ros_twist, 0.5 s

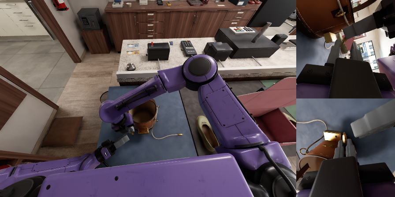R 303 69 971, -8 -25 -97, -18 96 -23, 8. L 266 98 952, 47 -88 2, -42 -21 88, 28. Base. Head -6 56. Camera 121 -6 1530, 56 -6 -83, -10 -99 0

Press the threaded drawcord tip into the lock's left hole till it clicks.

right_twist: {linear: {x: -0.005, y: -0.076, z: -0.021}, angular: {x: 0.31, y: -0.95, z: -0.32}}
right_gripper: {position: 0.000}
left_twist: {linear: {x: 0.002, y: 0.027, z: 0.023}, angular: {x: -0.76, y: 1.24, z: 0.11}}
left_gripper: {position: 0.043}
cmd_vel: {linear: {x: 0.000, y: 0.000}, angular: {z: 0.000}}
head: {pan: 0.00, tilt: 0.00}
